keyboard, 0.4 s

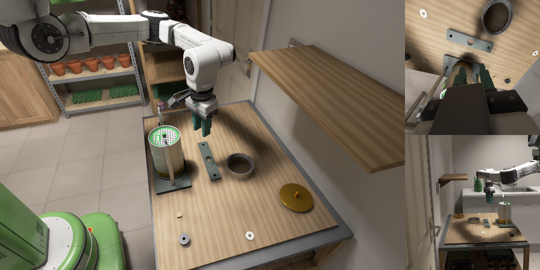R -11 460 534, -1 100 0, 67 0 -74, 32. Base. Camera 658, -1 67 74, 100 2 0

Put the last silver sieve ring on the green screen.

> d60 f69 w8 q5
